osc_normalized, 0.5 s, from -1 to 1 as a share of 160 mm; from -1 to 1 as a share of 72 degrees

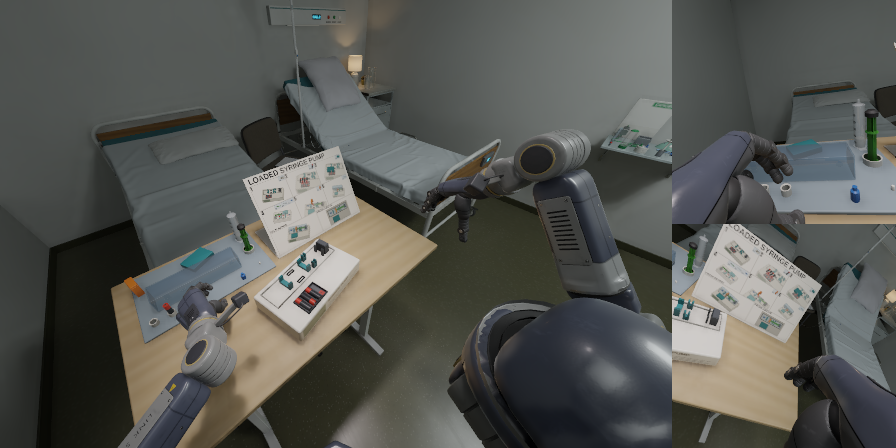R 380 -451 1158, 0 0 -100, 100 0 0, 96, tips 15 -12 123, 21 106 124, 4 106 125, -13 107 122, -28 104 102. L 565 100 959, 63 -22 -74, -70 -57 -43, 37, tips 15 -21 124, 23 -73 125, 6 -72 125, -10 -41 66, -21 -39 60. Base. Head -26 40. Camera 109 -39 1513, 68 -33 -65, -44 -90 0

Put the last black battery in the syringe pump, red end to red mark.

[0.000, 0.000, 0.000, 0.000, 0.000, 0.000, -1.00, 0.000, 0.000, 0.000, 0.000, 0.000, 0.000, 0.000, 0.000, 0.000, 0.000, 0.000, 0.000, 0.000, 0.000, 0.000, 0.186, 0.422, -0.029, -0.217, -0.070, 0.337, 0.24, 0.000, 0.000, 0.000, 0.000, 0.000, 0.000, 0.000, 0.000, 0.000, 0.000, 0.000, 0.000, 0.000, 0.000, 0.000, 0.000, 0.000, 0.000, 0.000, 0.000]
